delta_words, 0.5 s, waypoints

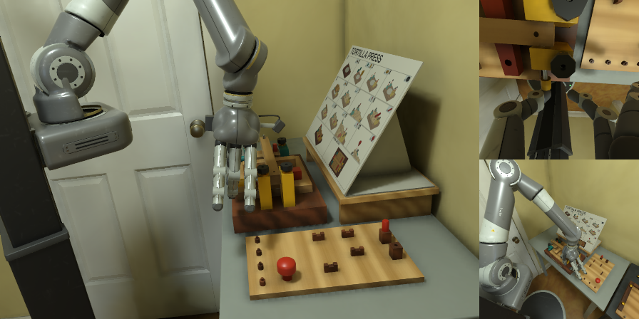R -55 346 745, -18 98 -1, 4 0 -100, 30, tips 0 -28 176, 30 125 157, 0 26 179, -30 125 157. Base. Camera 461, -4 36 93, 99 11 0

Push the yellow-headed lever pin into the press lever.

R right 26 tipaway 0 open 1t500499500i500500500m500500500r500500500 B500500500
